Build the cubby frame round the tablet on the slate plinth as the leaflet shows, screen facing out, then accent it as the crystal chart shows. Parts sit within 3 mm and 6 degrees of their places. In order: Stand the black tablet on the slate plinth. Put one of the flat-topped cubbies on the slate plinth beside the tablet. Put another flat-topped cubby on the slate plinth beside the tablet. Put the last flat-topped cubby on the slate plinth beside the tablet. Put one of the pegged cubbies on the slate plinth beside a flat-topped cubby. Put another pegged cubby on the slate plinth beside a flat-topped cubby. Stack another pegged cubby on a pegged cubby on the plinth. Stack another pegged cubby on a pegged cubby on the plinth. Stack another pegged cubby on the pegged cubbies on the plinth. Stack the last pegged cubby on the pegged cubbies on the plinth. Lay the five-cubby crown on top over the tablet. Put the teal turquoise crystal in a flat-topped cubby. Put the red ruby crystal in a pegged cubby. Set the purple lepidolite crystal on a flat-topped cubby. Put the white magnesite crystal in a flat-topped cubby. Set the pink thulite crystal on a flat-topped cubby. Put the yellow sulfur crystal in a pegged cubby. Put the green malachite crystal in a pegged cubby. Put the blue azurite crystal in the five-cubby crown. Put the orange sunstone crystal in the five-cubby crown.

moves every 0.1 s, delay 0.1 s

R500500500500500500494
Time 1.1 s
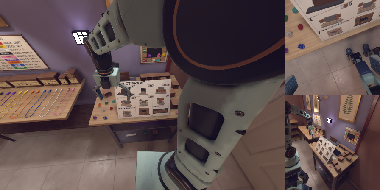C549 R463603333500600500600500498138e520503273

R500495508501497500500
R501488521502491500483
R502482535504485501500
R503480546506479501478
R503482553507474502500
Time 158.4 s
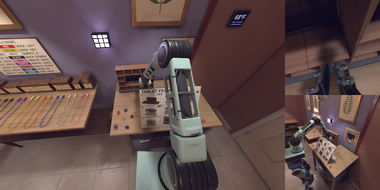C549 R503663417493587548599500514013e527537328

R503476479500500500525
R502470484
R502468489499500500535
R501473493
R501481495
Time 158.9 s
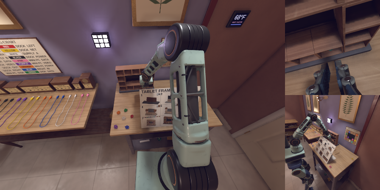C548 R504648410493587548599500514023e531525318

R500490498500500500500
hold
hold
hold
R500500500
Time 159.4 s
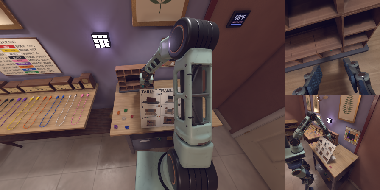C548 R505646409493587548599500514048e532523316

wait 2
R497487495
R492474489499500500500
R487463482498500500500
R484460478497500499500
R480458473497500499500
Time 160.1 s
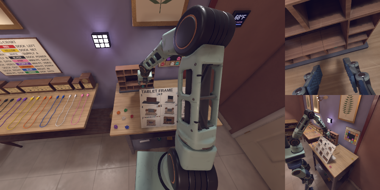C549 R500631402494588546599500514048e534516307

R477460468497499500500
R474464465497499500500
R473469463497500500500
R470475459496500500500
R468481457496500500500
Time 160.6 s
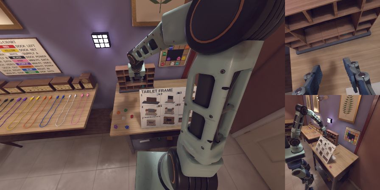C548 R486613383494591542599500514048e532506289

R467490456497500499500
R468498457497499499500
R472505461497499500500
R477510468
R483511478
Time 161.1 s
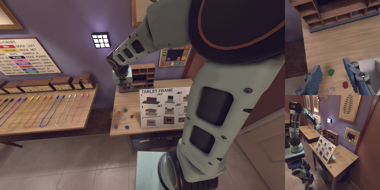C548 R471612361495592538599500515048e527504280

R489510486499500500500
R496506494
hold
hold
hold
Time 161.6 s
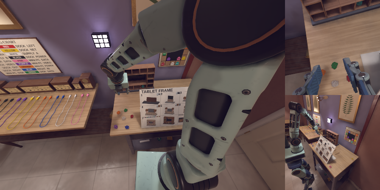C548 R468615357495593538599500515048e526504280

B499500500
B492496500
B479489500
B465483501
B456478501
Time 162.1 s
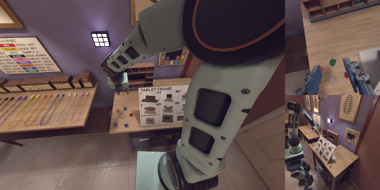C549 R468615357495593537599500515048e526504280

B453477501
R500500500 B455478501
Re503501503 B464482500
B477489500
hold
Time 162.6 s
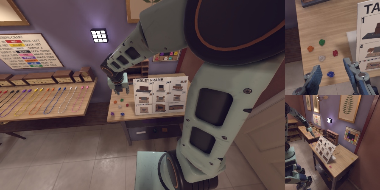C548 R468615358494592538599500515048e526504281

R498501502499500500500
hold
hold
hold
R500500500
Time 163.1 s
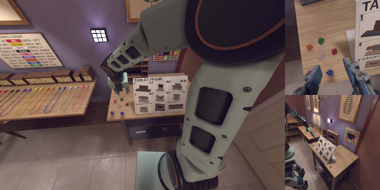C548 R468615357494593537599500515048e527504281

hold
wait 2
R500504500e500504500
R500512500e500512500
R500519500e500519500
R500523500e500522501
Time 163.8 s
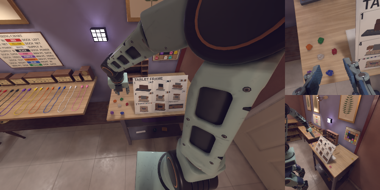C548 R468615357494593537599500515048e527505281

R500526500e499522503
R500524500e499521502
R500521500e500520500
R500519500e500520499
R500520500e500520500
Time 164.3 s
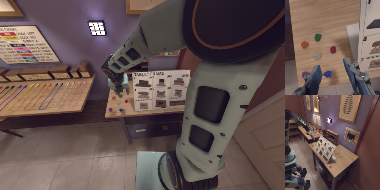C548 R468617357494593537599500515048e527505282

R499520500e500520500
R500520499e500520500
R500519500e500520499
R500518500e500520498
R500513500e501519496
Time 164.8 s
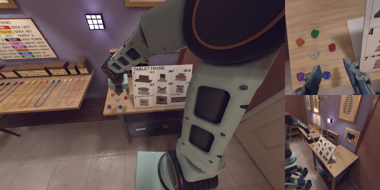C548 R468616358494593537599500515048e526505282

R500506500
hold
hold
hold
hold
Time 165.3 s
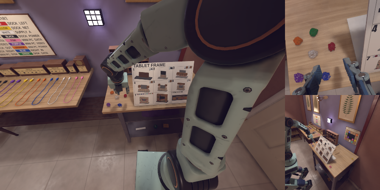C549 R468615357494593537599500515048e527504281

R499509514
R498519526
R498525526
R499523517
R500513507
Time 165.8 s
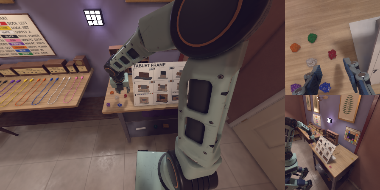C549 R467623366495593536599500515048e524509293

R500504502
hold
hold
R500507502500496500500
R501514505500492500500
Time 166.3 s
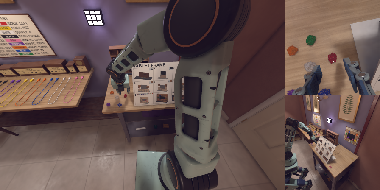C548 R467625368494593537599500516048e524509294

R502520507500491500500
R501522507501491500500
R500523507501493500500
R499521506500496500500
R499517505500498500500
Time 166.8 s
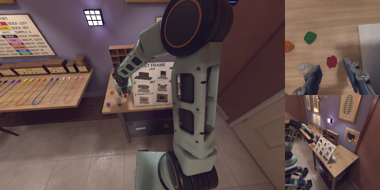C548 R467637371489593536595500530048e523514302

R499512504
R498507503
R500504502
hold
hold
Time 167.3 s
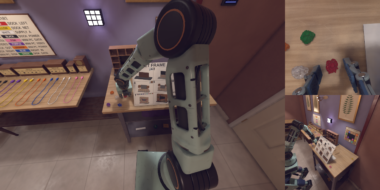C549 R467641373488593536595500531048e521515305

R500500500500500500461
R500501500
hold
hold
hold
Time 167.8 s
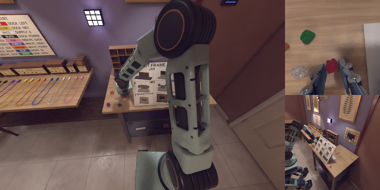C548 R467641373488593536595500531024e521516305

hold
hold
hold
R499493502
R498485504
R495479512502501501500
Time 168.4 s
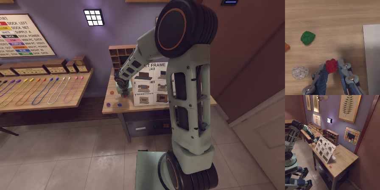C549 R467638374489593536595500531023e523515304

R491479522503502501500
R486483533505503501500e497507509
R483487542507504502500
R481491548509504503500
R479493551511504503500
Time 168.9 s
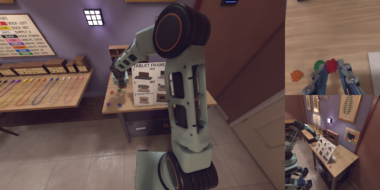C549 R460630390488589544597500526023e521517307

R479497551511505502500
R478499552511505502500
R479502552511505502500
R480504550511504502500
R481506545510503502500
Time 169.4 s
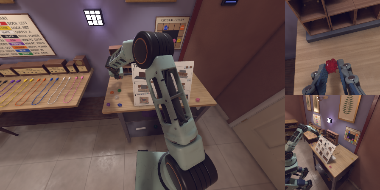C549 R448630420490578561599499516023e505533319

R484507538508503502500
R488506527
R492504517503500501500e496517511
R497502508e500507505
R500501502501500500500
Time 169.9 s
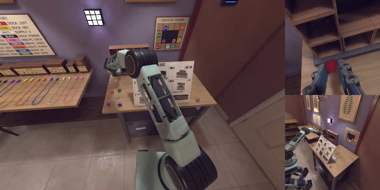C549 R442633433491573568599500514023e500544325

R500499500
hold
R500500501
R499501506
R498501512
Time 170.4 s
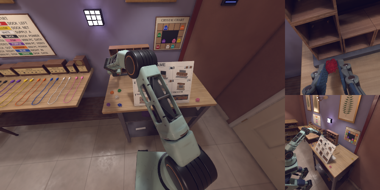C548 R442633435491573568599500513023e499545326

R498502516
R498502517500499500500
R497503514
R498504512
R499503507
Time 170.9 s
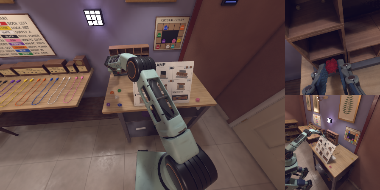C549 R441635442491573567599500514023e499554330

R500503504500500500510
R500501502500500500506
hold
hold
R500500499
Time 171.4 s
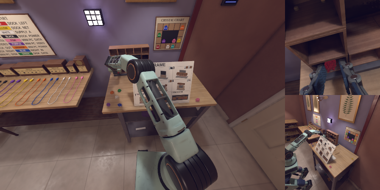C548 R441635444491573567599500514029e499556331

R501499493498500500500
R501498487495500499500
R502498485491500499500
R501500487489500499500
R501501492493500499500
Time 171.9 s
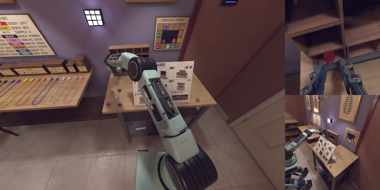C548 R441635438492580559599500514029e501555332

hold
R499500499499500500500
R499500500499500500484
R500500500500500500500
hold
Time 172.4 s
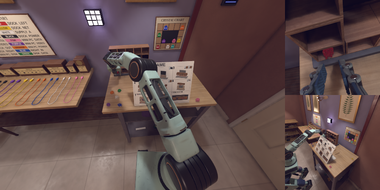C549 R441635437492582557599500514020e501555332

hold
R500500501
R499500504
R498501508
R498501511
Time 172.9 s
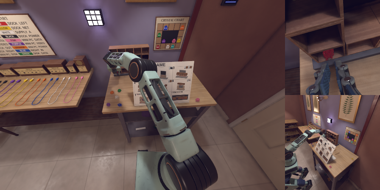C548 R441635439492582557599500514013e501557333

R499500511
R499500510
R500501507
R500501504
hold
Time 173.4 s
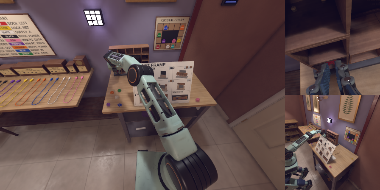C548 R440635443492582557599500514013e499564334

hold
hold
hold
R499500501
hold
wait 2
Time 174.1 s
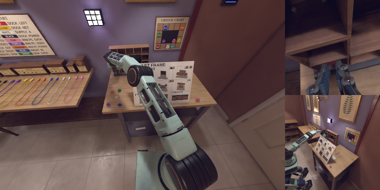C549 R440635443492582557599500514013e498565334

R499500503
R498500505
R498500505
R498500504
hold
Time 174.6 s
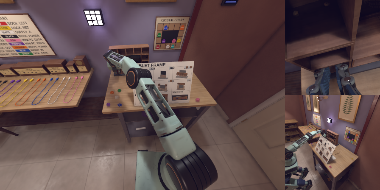C548 R439635445492582557599500514013e496569335

R500500499
R502497491
R505493482500500500505
R506484477
R505477477500500500522
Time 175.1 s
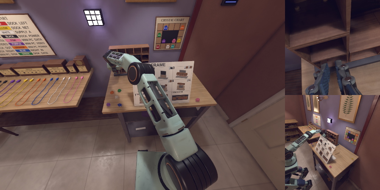C549 R441632439492582557599500514018e501556332

R504470482
R502467487499500500524
R501471492e507487495
R500478495e505492497
R501489498e502496499
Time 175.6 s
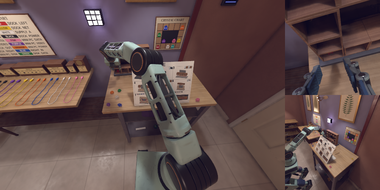C548 R442616432492582557599500514048e505544327

R500496499
hold
hold
R495508503504501501496
R489518505508501501490
R484526506512500501500
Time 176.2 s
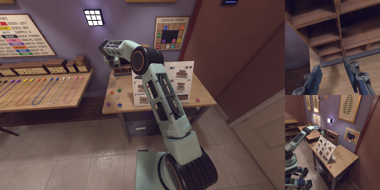C548 R441618433492580560599500513041e503544326

R482527507514500502492
R482528507514500502500
R483526506513500501500
R487519504510500501500
R491511502507500501500
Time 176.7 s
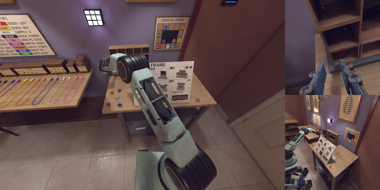C549 R432632436490564577599500513030e488549321

R496505501
hold
hold
hold
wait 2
R501502505
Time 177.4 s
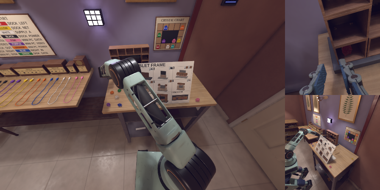C549 R430634436490560579599500513030e486551320

R500503510
R499504514
R498503514
R499502513
R498501511
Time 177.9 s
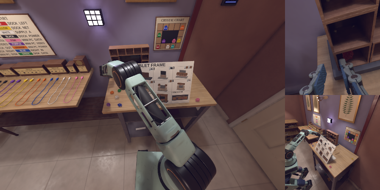C549 R430636442490560579599500513030e487556324

R499500509
R499500506
R501499503
R502500501
R502500500
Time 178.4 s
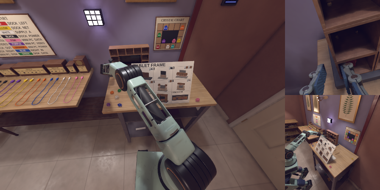C548 R430636446490560579599500513030e487560326

R502500499
R501499495
R500498489
R501496481e500479489
R506495477498500500500
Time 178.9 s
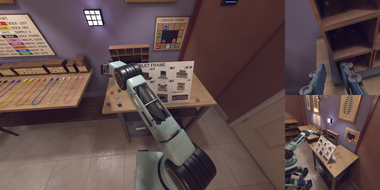C549 R430636442489560579599500513030e487555323

R518492482492500499500
R527487488487500498509
R526477491487500498500
R518468490490500499517
R510464490494500500500
